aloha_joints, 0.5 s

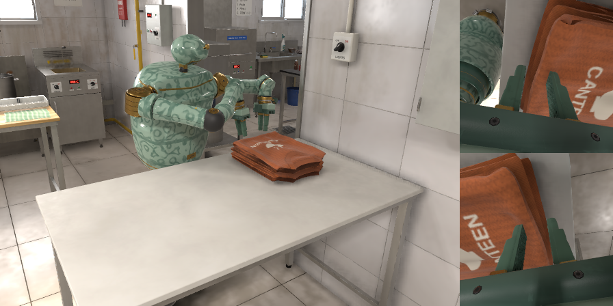R joints 93 -20 -80 99 -159 132 173, 323 173 109, 18 9 -98, -94 31 -14, 28. L joints 46 80 -23 143 130 -113 -13, 358 291 112, 9 -16 -98, 94 -30 14, 28. Torso joints 216. Base. Camera 1315 -1181 652, -58 73 -36, 78 62 2
[0.808, 1.388, -0.397, 2.490, 2.271, -1.969, -0.234, 0.25, 1.619, -0.344, -1.398, 1.725, -2.768, 2.300, 3.023, 0.26, 0.216, 0.000, 0.000, 0.000]

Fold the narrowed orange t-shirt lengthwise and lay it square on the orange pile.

[1.094, 1.337, -0.503, 2.439, 2.584, -2.212, -0.038, 0.25, 1.684, -0.351, -1.290, 1.699, -2.685, 2.348, 2.980, 0.26, 0.216, 0.000, 0.000, 0.000]
